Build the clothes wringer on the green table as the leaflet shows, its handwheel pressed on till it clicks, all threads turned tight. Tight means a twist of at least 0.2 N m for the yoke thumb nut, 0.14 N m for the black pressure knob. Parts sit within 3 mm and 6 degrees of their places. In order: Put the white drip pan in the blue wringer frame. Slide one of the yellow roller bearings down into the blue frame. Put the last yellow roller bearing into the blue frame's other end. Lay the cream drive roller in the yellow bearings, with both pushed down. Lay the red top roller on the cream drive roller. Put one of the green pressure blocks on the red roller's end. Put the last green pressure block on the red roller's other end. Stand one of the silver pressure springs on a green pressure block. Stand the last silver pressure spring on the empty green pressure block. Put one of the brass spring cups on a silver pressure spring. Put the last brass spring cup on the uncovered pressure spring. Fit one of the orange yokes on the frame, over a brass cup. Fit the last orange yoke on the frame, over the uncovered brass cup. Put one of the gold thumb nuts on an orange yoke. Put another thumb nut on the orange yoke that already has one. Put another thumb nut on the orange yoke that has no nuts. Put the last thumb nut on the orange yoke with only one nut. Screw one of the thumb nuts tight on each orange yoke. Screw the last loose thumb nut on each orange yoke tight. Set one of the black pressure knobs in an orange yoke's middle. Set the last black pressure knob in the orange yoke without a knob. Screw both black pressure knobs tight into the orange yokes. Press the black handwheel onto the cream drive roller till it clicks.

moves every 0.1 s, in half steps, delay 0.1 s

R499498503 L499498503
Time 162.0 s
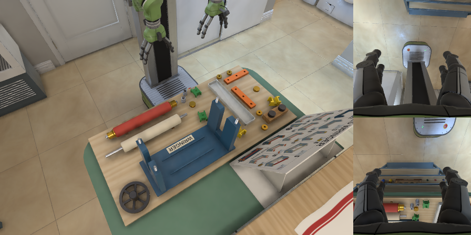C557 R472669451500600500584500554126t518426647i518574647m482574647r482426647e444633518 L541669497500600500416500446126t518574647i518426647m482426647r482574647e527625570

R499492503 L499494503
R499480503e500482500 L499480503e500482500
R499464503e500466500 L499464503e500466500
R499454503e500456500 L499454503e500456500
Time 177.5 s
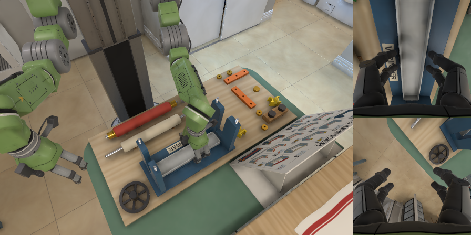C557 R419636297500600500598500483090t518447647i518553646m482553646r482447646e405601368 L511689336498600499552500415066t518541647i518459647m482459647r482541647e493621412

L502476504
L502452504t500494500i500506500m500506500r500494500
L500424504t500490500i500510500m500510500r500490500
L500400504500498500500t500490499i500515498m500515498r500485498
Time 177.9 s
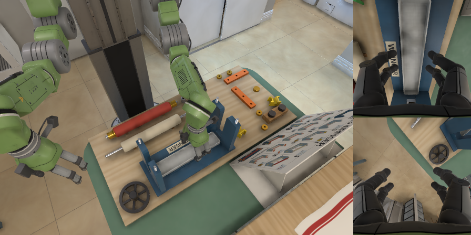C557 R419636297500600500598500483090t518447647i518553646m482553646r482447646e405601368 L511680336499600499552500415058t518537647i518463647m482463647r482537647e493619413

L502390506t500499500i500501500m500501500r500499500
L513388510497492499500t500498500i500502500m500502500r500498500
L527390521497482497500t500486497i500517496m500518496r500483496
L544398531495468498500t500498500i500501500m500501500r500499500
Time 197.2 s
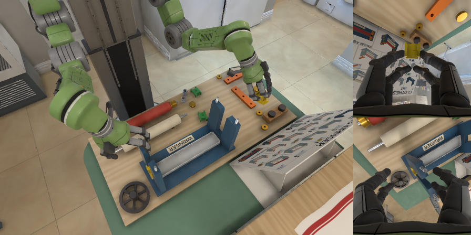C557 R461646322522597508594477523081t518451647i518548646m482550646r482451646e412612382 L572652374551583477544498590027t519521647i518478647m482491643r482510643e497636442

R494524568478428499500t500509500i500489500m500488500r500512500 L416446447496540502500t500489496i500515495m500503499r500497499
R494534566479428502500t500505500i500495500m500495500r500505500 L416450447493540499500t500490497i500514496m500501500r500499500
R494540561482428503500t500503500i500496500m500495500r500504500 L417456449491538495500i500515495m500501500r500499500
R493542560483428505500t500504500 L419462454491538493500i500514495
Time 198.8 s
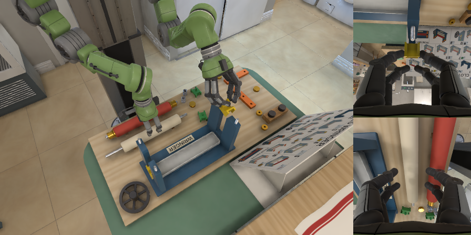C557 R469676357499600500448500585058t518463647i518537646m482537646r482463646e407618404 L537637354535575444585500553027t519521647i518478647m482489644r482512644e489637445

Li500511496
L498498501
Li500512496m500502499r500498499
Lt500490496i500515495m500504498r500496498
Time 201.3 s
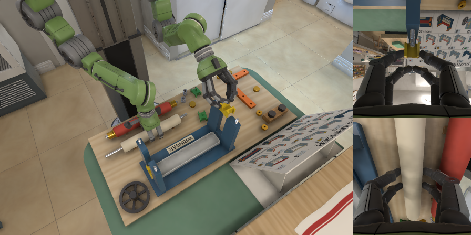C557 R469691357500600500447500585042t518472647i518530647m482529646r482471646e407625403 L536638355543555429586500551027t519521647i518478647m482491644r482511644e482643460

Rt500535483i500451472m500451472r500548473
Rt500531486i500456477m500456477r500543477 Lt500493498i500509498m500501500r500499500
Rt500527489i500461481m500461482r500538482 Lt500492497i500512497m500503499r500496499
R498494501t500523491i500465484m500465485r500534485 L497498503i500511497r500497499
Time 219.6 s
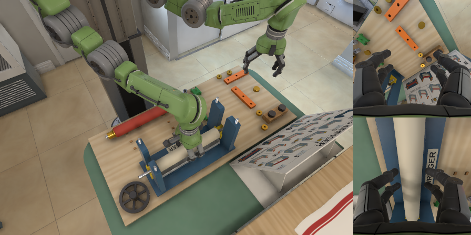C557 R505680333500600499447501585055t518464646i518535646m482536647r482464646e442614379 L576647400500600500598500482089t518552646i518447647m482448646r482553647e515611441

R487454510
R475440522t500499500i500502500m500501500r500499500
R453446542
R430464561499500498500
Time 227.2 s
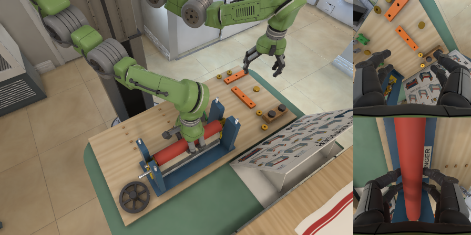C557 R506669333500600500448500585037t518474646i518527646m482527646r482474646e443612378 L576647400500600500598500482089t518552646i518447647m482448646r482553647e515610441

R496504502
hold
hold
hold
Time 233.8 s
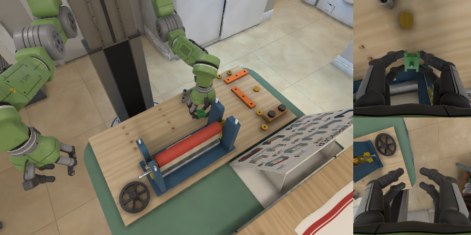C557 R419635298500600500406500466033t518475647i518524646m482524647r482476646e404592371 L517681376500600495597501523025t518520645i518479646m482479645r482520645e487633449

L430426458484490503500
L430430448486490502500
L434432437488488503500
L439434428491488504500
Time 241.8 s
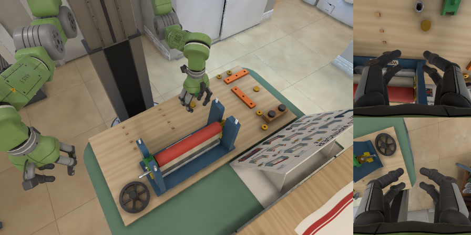C557 R419635298500600500406500466033t518475647i518524646m482524647r482476646e404592371 L515674383501600491585504553046t518531647i518469647m482469647r482532647e484635456

L525540598512500502500
L520534598512498502500
L516528593511498500500e468492547
L511518576507500501500e472492536
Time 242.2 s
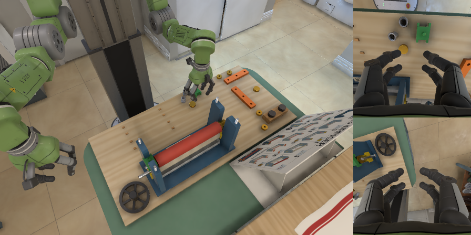C557 R419635298500600500406500466033t518475647i518524646m482524647r482476646e404591371 L520681403500600498584501554046t518531647i518469647m482469647r482532647e478635468

L506510554504500500500e480494524
L503504527e490498511
L501500508e497498503
hold
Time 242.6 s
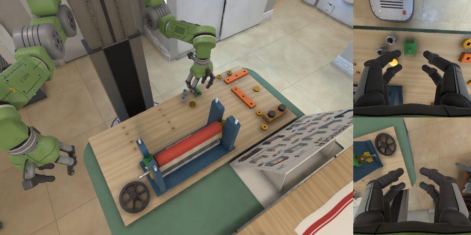C557 R419635298500600500406500466033t518475647i518524646m482524647r482476646e404591371 L521682410500600500584500554046t518531647i518469647m482469647r482532647e475634471

hold
hold
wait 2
L498500501
hold
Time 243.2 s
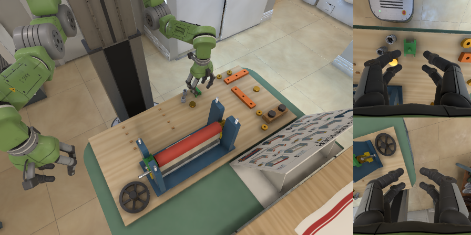C557 R419635298500600500406500466033t518475647i518524646m482524647r482476646e404591371 L521682410500600500584500554046t518531647i518469647m482469647r482532647e475634471

hold
hold
L498508501
L497520499
L499532498500502500500
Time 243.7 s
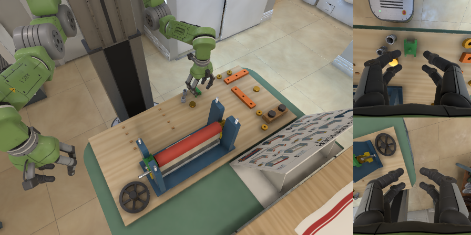C557 R419635298500600500406500466033t518475647i518524646m482524647r482476646e404591371 L520684410500600500584500554046t518531647i518469647m482469647r482532647e475635471

L499538498
L500536500
L502530504
L508518508
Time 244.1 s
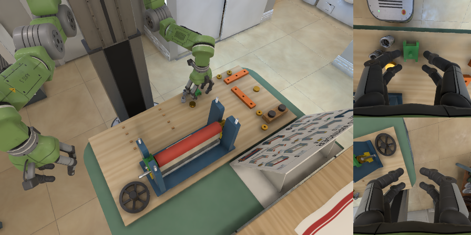C557 R419635298500600500406500466033t518475647i518524646m482524647r482476646e404591371 L520692409500600500585500553046t518531647i518469647m482469647r482532647e475636471

L516506513
L521500517
L522498516
L517500514
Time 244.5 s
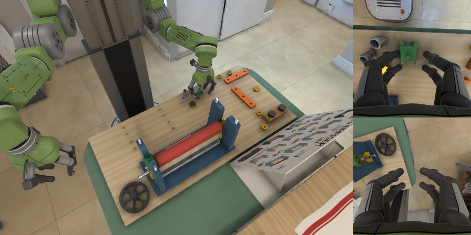C557 R419635298500600500406500466033t518475647i518524646m482524647r482476646e404591371 L524693412500600500585500553046t518531647i518468647m482469647r482532647e474636470

L513500510
Li500501500
hold
hold
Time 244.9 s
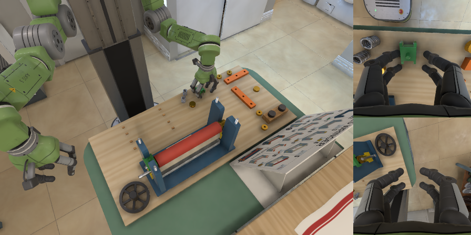C557 R419635298500600500406500466033t518475647i518524646m482524647r482476646e404591371 L526693413500600500585500553046t518531647i518469647m482469647r482532647e474636470

L495498504
L491498508500498500500
L486498513
L482498514500498500500
L483498512500496500500
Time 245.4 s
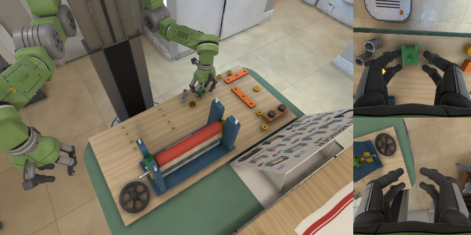C557 R419635298500600500406500466033t518475647i518524646m482524647r482476646e404591371 L524693415500600500584500554046t518531647i518469647m482469647r482532647e472636472

L487500510t500497500i500503500m500503500r500496500
L494500507t500491500i500509500m500509500r500490500
Lt500496499i500506499m500506499r500494498
Lt500483495i500524492m500524492r500476492
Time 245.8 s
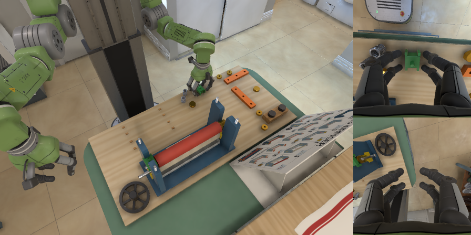C557 R419635298500600500406500466033t518475647i518524646m482524647r482476646e404591371 L522693416500600500583500556036t518526647i518474647m482473647r482526647e471636474

Lt500497500i500503500m500503500r500496500
Lt500501501i500500501m500500501r500500501
Lt500486495i500521492m500521492r500479492
Lt500471486i500541477m500542477r500460477
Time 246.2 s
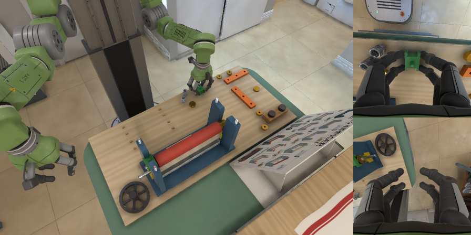C557 R419635298500600500406500466033t518475647i518524646m482524647r482476646e404591371 L522693416500600500583500555028t518523646i518479646m482478646r482522646e471636474

Lt500465481i500547469m500548469r500453469
L500498500t501468483i500544473m500544473r500456473
L500486500i500543474
L504470494503500501500t500470484i500542474m500543474r500457474
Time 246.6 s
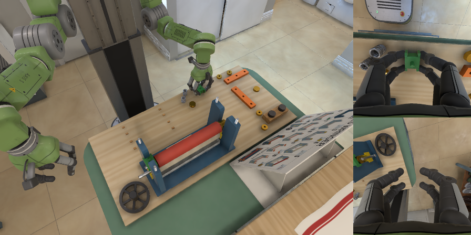C557 R419635298500600500406500466033t518475647i518524646m482524647r482476646e404591371 L522692416500600500583500555025t519521645i518480645m482480645r482521645e471636474

L515450474506502504500t500470485i500542475m500542475r500458475
L526432454510502509500t500471485
L537422438511500510500
L542418430510500509500
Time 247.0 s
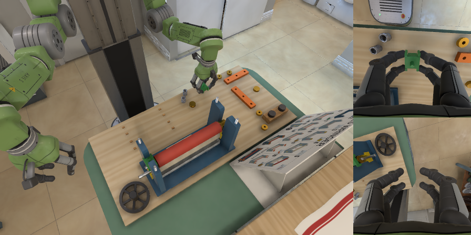C557 R419635298500600500406500466033t518475647i518524646m482524647r482476646e404591371 L527679407495600506584501555025t519521645i518480645m482479645r482521645e482632462

L542418430508502508500
L540416431504502505500
L540418431
L537420430
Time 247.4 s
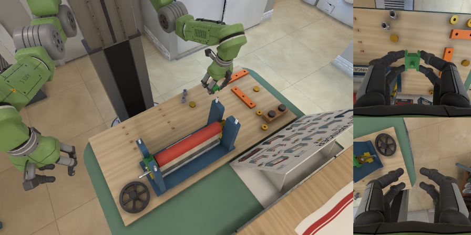C557 R419635298500600500406500466033t518475647i518524646m482524647r482476646e404591371 L535662392492599511584501554025t519521645i518480645m482479645r482521645e495618445

L536422428497500499500
L532424423495500498500
L528430418491500495500
L519436413489502494500
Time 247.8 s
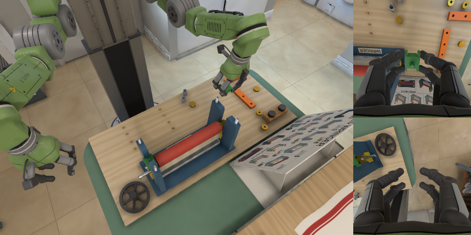C557 R419635298500600500406500466033t518475647i518524646m482524647r482476646e404591371 L543646375493599508584502554025t519521645i518480645m482479645r482521645e504604431

L499454407486502493500
L481476406485500491500
L468500427
L465514454494500496500
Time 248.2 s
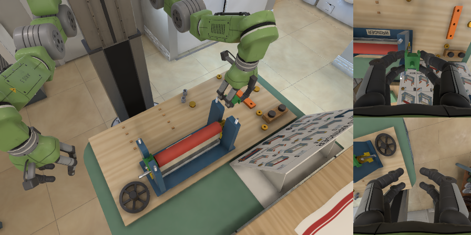C557 R419635298500600500406500466033t518475647i518524646m482524647r482476646e404591372 L540640356498600501584502553025t519521645i518480645m482479645r482521645e506603419

L477514482
hold
L500500504
hold
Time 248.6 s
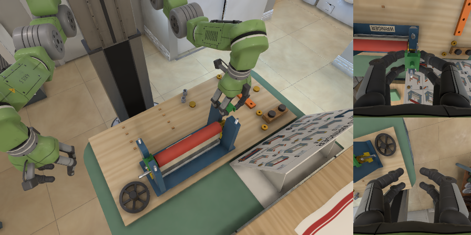C557 R418635298500600500406500466033t518475647i518524646m482524647r482476646e404591372 L537642353499600499585502553025t519521645i518480645m482479645r482521645e505606418

hold
L499506503
L499512503502502499500
L499518503504502498500
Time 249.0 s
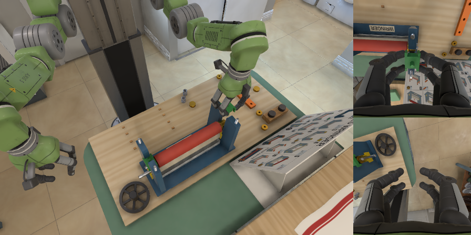C557 R419635298500600500406500466033t518475647i518524646m482524647r482476646e404591372 L538643353499600500585501553025t519521645i518480645m482479645r482521645e505607418

L499522503e499506498
L499528503e498508501
L499532503e499512503
L499542503e495518504
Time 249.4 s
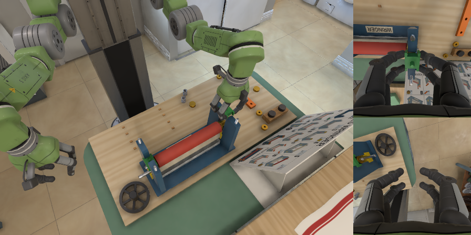C557 R419635298500600500406500466033t518475647i518524646m482524647r482476646e404591372 L537649353499600501585500553025t519521645i518480645m482479645r482521645e504609418

Re501498497 L499550503e497526503
L500552504
L499544503
L499530503
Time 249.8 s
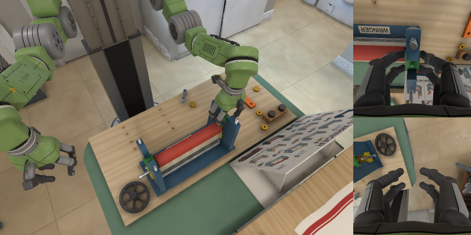C557 R419635298500600500406500466033t518475647i518524646m482524647r482476646e404591372 L537660353499600501585500553025t519521645i518480645m482479645r482521645e503615419

L500516504
hold
hold
Li501543474m501543474r501457474
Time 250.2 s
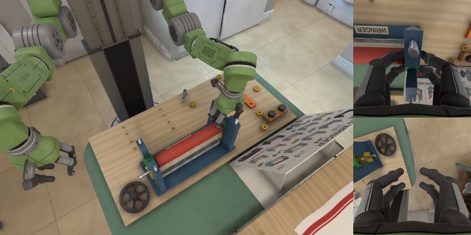C557 R419635298500600500406500466033t518475647i518524646m482524647r482476646e404591372 L537662353499600501585500553025t519521645i518480645m482480645r482521645e503616420

hold
Lt500477490i501534483m501534483r501466483
Lt500492497i500513496m500513496r500487496
Lt500501500i500500501m500500501r500500501
Lt500501500i500499500m500499500r500501500
Lt500501500i500499500m500499500r500501500
L499502503502498499500t500502499i500498499m500498499r500501499
Lt500505500i500494500m500495500r500505500
L501500502500500500500t500507501i500493500m500493500r500507500
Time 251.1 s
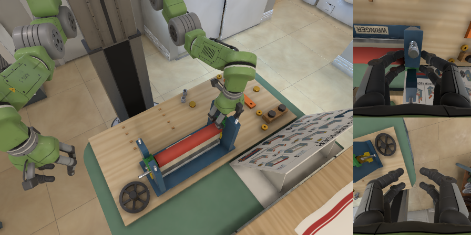C557 R419635298500600500406500466033t518475647i518524646m482524647r482476646e404591372 L537662353500600501585500553031t518524645i518477646m482477646r482524646e503616419

Lt500505501i500494501m500492501r500506501
Lt500502501m500492501
L499496503m500494501
L499488503
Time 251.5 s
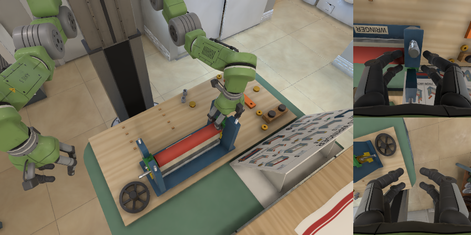C557 R419635298500600500406500466033t518475647i518524646m482524647r482476646e404591372 L538662353500600501585500553043t518530646i518471646m482469646r482530646e503616419

L498476505t500498500i500503500m500501500r500497500
L491462519t500496500i500505500m500504500r500495500
L482460538497502499500t500496500m500505500
L466490563493504499500m500505500
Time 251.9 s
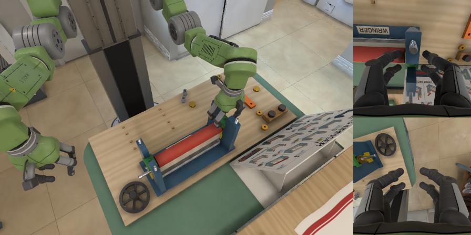C557 R419635298500600500406500466033t518475647i518524646m482524647r482476646e404591372 L536657355500600501585500553038t518527646i518473647m482469647r482527646e502614423

L454528581489506496500i500501500m500505500
L446554587484506494500t500498499i500504499m500504499r500496499
L444562583481506491500t500493498i500511497m500509497r500490497
L443566579476506489500t500499500i500501500m500501500r500499500
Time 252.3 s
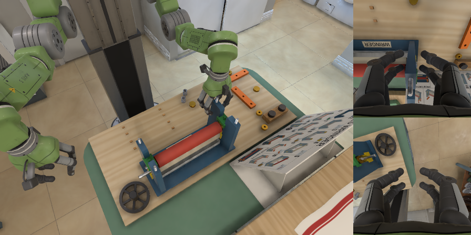C557 R418635298500600500406500466033t518475647i518524646m482524647r482476646e404591372 L527663370504599490587502550032t518525646i518476646m482474646r482524646e490628445

L443568575470506485500t500502501i500497501r500503501
L438564574461506480500
L435556572455506476500t500502501
L438538568450504474500
